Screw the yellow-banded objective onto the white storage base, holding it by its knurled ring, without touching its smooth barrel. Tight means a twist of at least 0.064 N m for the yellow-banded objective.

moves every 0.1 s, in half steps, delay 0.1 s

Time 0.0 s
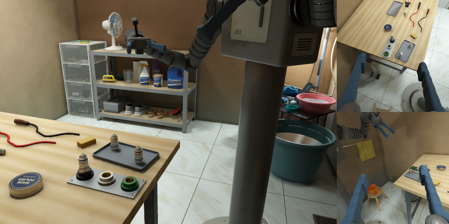C520 R481528508532507405405498468124e530557602 L519509393432573497509512599124e623496348

hold
L486508509
L463520520502498500500
L431536536504496501500
L406552547506492499500
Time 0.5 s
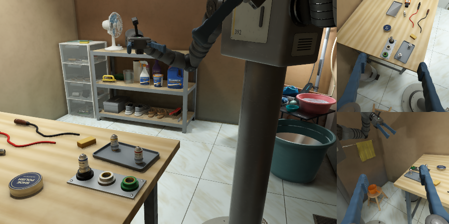C520 R482528508532507405405498468124e530557602 L515511394432573497508511599124e620498348

L391562556506490499500
L387570559508488500478
L386576561509486496500
L389582559510484484471e360516541
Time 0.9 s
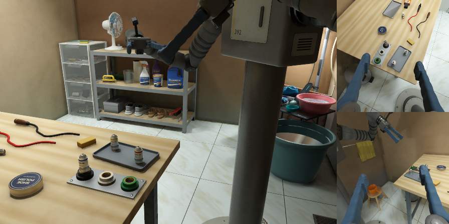C520 R482528508532507406405498468124e530557602 L497521404433574497503507600102e597506350

L393590558511484470500e357474544
L400596556511482457470e355454554
L407604551511482449500e356462566
L413610548511482443473
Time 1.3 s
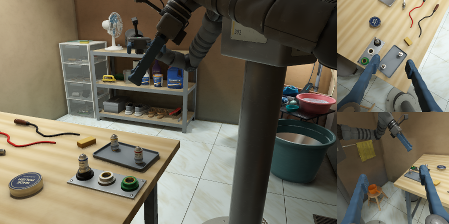C520 R482528508532507406405498468124e530557602 L479537414448585496494501600056e572505357

L423618542511484441500
L436624537509486441500
L450622530507488448500
L467614521505490458500
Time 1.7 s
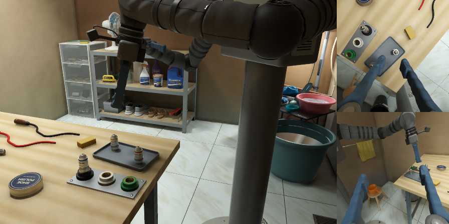C520 R482528508532507406405498468124e530557602 L466557421481598498484499599036e549503373

L480596514504492472500
L492578507504496480500
L498552502502498490500
hold
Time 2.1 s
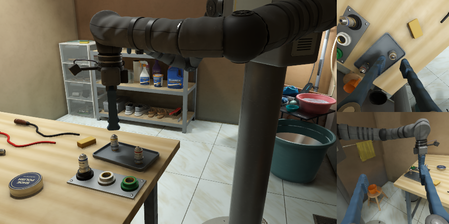C520 R481528508532507405405498468124e530557602 L463573424499600500480500598036e539507386

hold
hold
L500502500
L498516500
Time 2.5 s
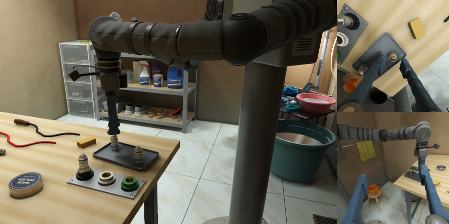C520 R481528508532507405405498468124e530557602 L463575423500600500480500598036e538509387

L498530500
L500548500
L500554502
L500552500
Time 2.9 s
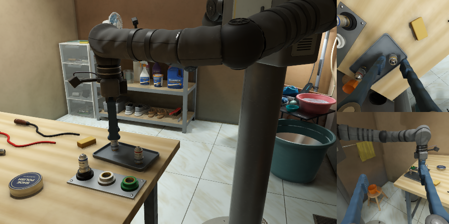C520 R482528508532507405405498468124e530557602 L462581423500600500480500598036e538511388

L500544500
L500532500e504524509
L500522500
L500512500
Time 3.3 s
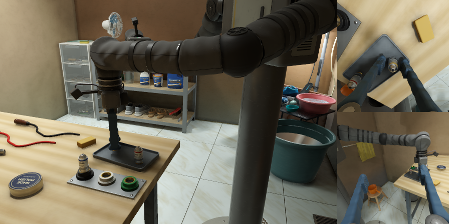C520 R482528508532507405405498468124e530557602 L462588424500600500480500598036e539516390

hold
L500502500
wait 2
L500500500500500500484
hold
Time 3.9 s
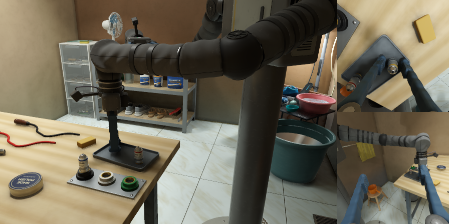C520 R482528508532507405405498468124e530557602 L462589423500600500480500598036e539517390

hold
hold
L500500500500500500495
hold
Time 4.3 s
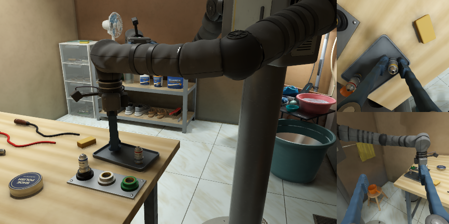C520 R481528508532507405405498468124e530557602 L462589424500600500480500598023e539517390

L500488500500498500500
L500468498500492500500
L500440490500480500500
L502416474500462500500
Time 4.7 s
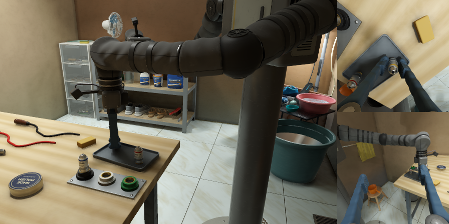C520 R481528508532507405405498468124e530557602 L462586423500600500477500597023e539516390

L503412451500442498500
L507424424500426498500
L509448404500418498500e524468456
L510468392500414500500
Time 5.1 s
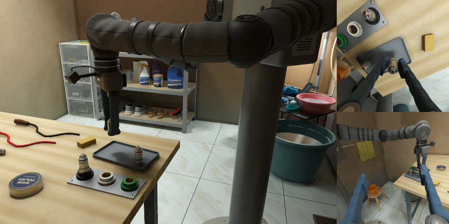C520 R481528508532507405405498468124e530557602 L463572414500600500446500584023e540510385

L509486387500414500500
L509500385500414500500
L510516392498422500500e524500473
L509532406498434500500e521506480
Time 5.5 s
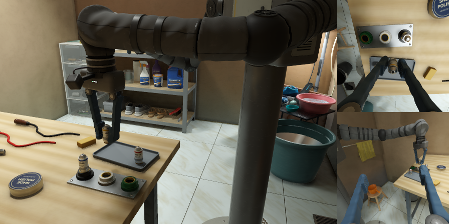C520 R481528508532507405405498468124e530557602 L464570395500600501411500546023e545507378

L505542431498450500500
L503548460500466500500
L502538482500478500500
L501524494
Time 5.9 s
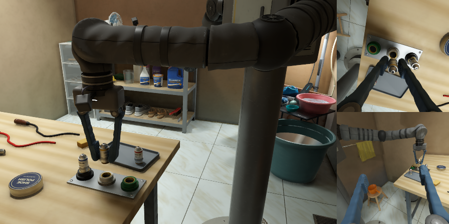C520 R482528508532507405405498468124e530557602 L465577384501600500402501519023e548509376

hold
hold
hold
L498508500
L498518500
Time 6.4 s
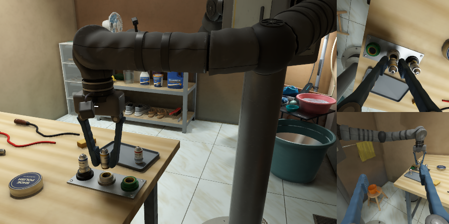C520 R482528508532507405405498468124e530557602 L466579383500600500401500516023e548511376

L498524502
L500524502500500502500
L500518502
L500516500
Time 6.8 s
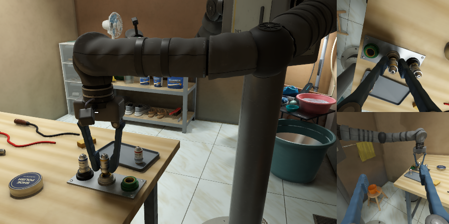C520 R481528508532507405405498468124e530557602 L465583383500600500401500516023e548513377

L500510500
L500508500
hold
hold
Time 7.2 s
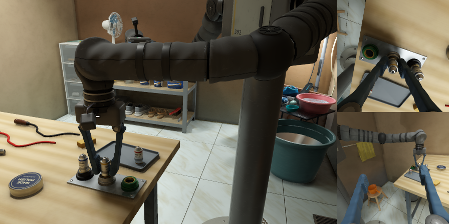C520 R481528508532507405405498468124e530557602 L465585384500600500401500516023e549514377

hold
L500500500500546500500
L500500500498592500500
L500500500498628500500
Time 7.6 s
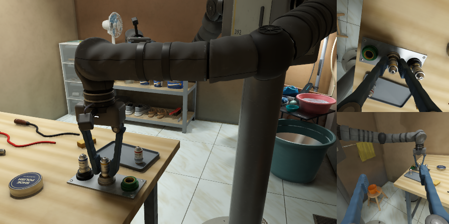C520 R482528508532507405405498468124e530557602 L465585384500600500404500528023e549514377

L500500500500636500500
L500500500500638498500
L500500500500638498500
L500500500500640500500
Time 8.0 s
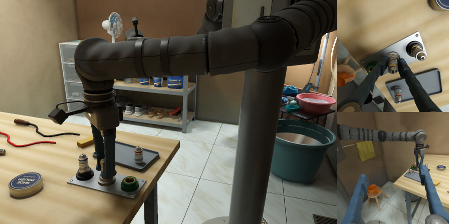C520 R482528508532507405405498468124e530557602 L465585383500600500453500588023e548510376

L500500500500640500500e498486498
L500500500500640500500
L500500500500638500500
L500500500500638500500
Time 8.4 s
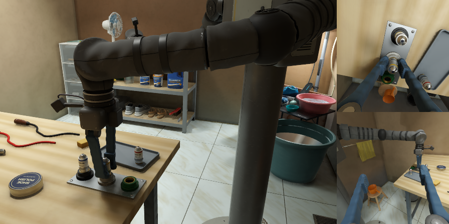C520 R482528508532507405405498468124e530557602 L465585383500600500534500594023e547507375

L500500500500638500500
L500500500500640500500
L500500500500640500500
L500500502500640500500
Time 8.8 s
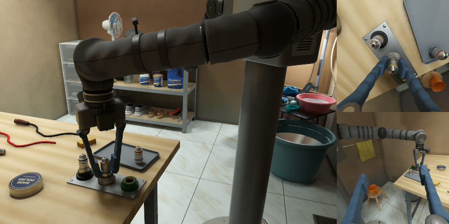C520 R482528508532507405405498468124e530557602 L465585383500600500592500539023e547503375

L500500502500638500500
L500500502500638500500
L500500502500632500500
L500500500500594500500
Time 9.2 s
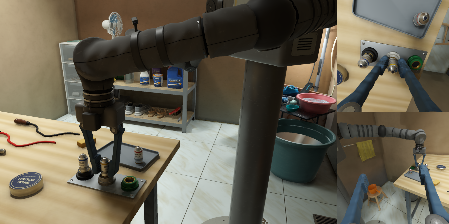C520 R481528508532507405405498468124e530557602 L465585383500600500591500459023e546500375

hold
hold
hold
hold
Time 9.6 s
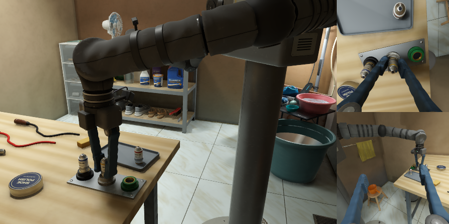C520 R481528508532507405405498468124e530557602 L465585383500600500574500433023e546499375

L500500500500502500510
L500500500500502500509
hold
hold
hold
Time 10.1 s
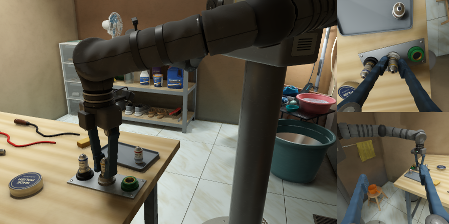C520 R482528508532507405405498468124e530557602 L465585383500600500574500432029e546499375

hold
L500500500500492500500
L500500500500450500500e504512499
L500500500500402500500e504518499
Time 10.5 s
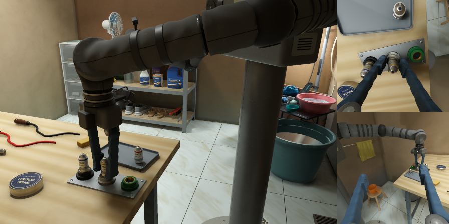C520 R482528508532507405405498468124e530557602 L465585383500600500576500434032e546499375

L500500500500366500500
L500502500500352500500
L500500500500348500500
L500500500500348500500
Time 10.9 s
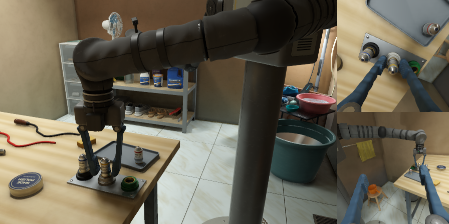C520 R481528508532507405405498468124e530557602 L465585383500600500600500505032e546502375

L500500500500348500500
L502500500500350500500
L500500500500350500500e506524499
L500500500498350500500e506526501
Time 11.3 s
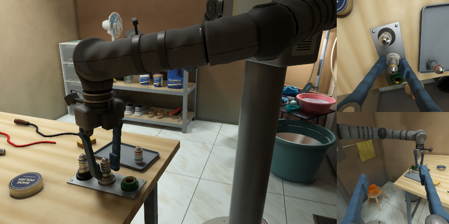C520 R481528508532507405405498468124e530557602 L465585383500600500559500581032e547504375

L500502500498348500500
L500500500498348500500
L500500500500348500500
L500500500500350502500
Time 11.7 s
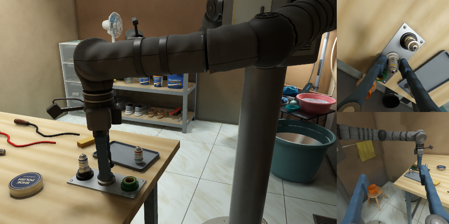C520 R482528508532507405405498468124e530557602 L465585383500600500473500596032e547508376

L500500500500350500500
L500500500500350500500
L500500500500348500500
L500500500498348500500
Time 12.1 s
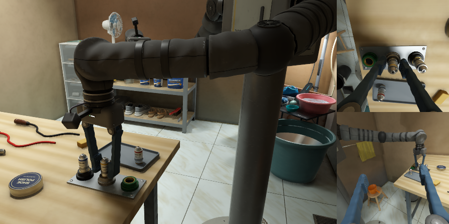C520 R481528508532507405405498468124e530557602 L465585383500600500408500539032e548512376

L500500500498348500500e501510504
L500500502500358500488e500504502
L500500500500400500500
L500498500500448500500
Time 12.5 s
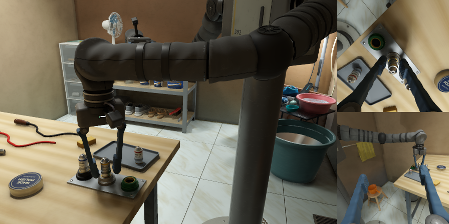C520 R482528508532507405405498468124e530557602 L465585383500600500411500455032e548514377

L500500500
hold
hold
L500500500500508500500
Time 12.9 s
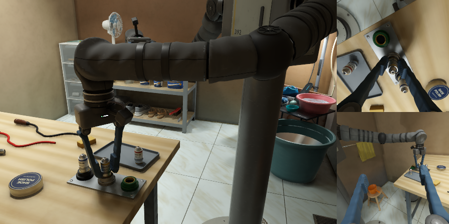C520 R482528508532507405405498468124e530557602 L465585383500600500418500443023e548514377

L500500500500550500496
L500500500500598500500
L500500500500634500500
L500500500500646500500
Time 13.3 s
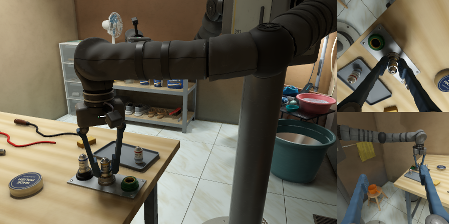C520 R482528508532507405405498468124e530557602 L465585383500600500403500474023e548513377

L500500500500650500500
L500500500500652500500
L500500500500652500500
L500500500500650500500
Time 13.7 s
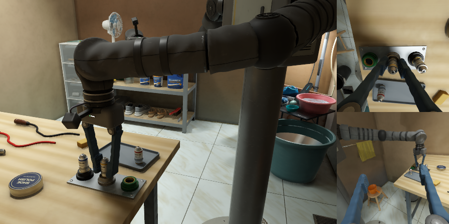C520 R482528508532507405405498468124e530557602 L465585383500600500419500559023e548509376

L500500500500650500500
L500500500500650500500
L502500500500652500500
L502500500500652500500
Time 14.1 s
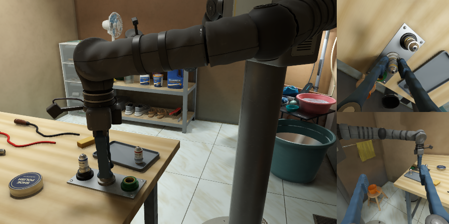C520 R482528508532507405405498468124e530557602 L465585383500600500495500600023e547505375

L500500500500652500500e498488500
L500500500500650500500
L500500500500650500500
L500500500498650500500
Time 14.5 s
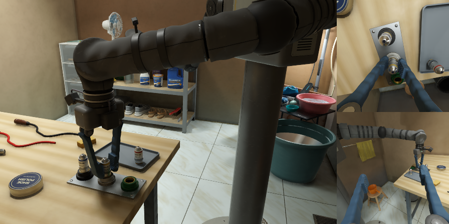C520 R482528508532507405405498468124e530557602 L465585383500600500575500566023e546502375

L500500500498652500500
L500500500500652500500
L500500500500652500500
L500500500500642500500
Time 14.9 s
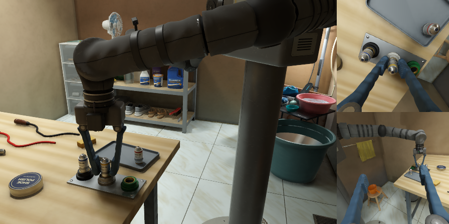C520 R482528508532507405405498468124e530557602 L465585383500600500598500482023e546499375

L500500500500602500500
hold
hold
hold
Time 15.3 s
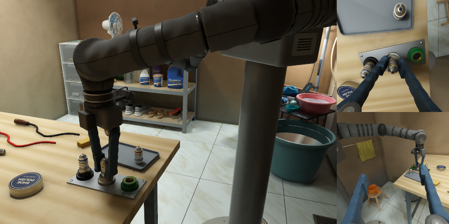C520 R482528508532507405405498468124e530557602 L465585383500600500574500433023e545497375

hold
L500500500500500500510
L500500500500500500509
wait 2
L500500500500492500500
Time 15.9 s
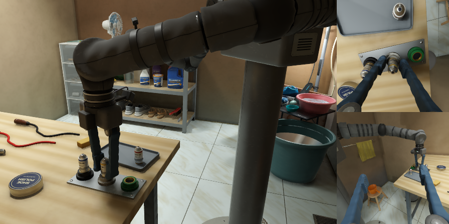C520 R482528508532507405405498468124e530557602 L465585383500600500574500433033e545497376

L500500500500450500500
L500500500500402500500
L500500500500366500500e504518499
L500500500500354500500
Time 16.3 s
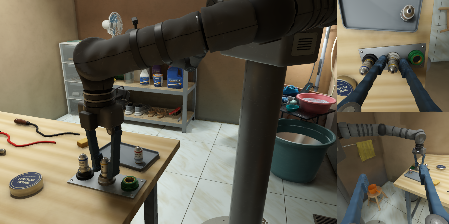C520 R482528508532507405405498468124e530557602 L465585383500600500588500452032e545497375

L500500500500350500500
L500500498500348500500
L500500500500348500500
L500502500500348500500
